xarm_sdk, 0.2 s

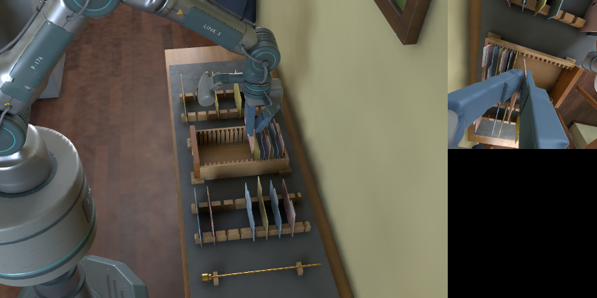R 613 -50 160, -1 4 -100, -99 13 2, 1. Base. Camera 305 -898 1041, 18 66 -73, 97 -26 1
arm.set_servo_cartesian([613.0, -49.7, 160.2, 178.8, 2.4, -97.5])
arm.set_gripper_position(6)
base.move(0.0, 0.0, 0.0)

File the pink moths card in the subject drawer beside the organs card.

arm.set_servo_cartesian([617.7, -56.6, 151.5, 179.3, 2.4, -97.5])
arm.set_gripper_position(0)
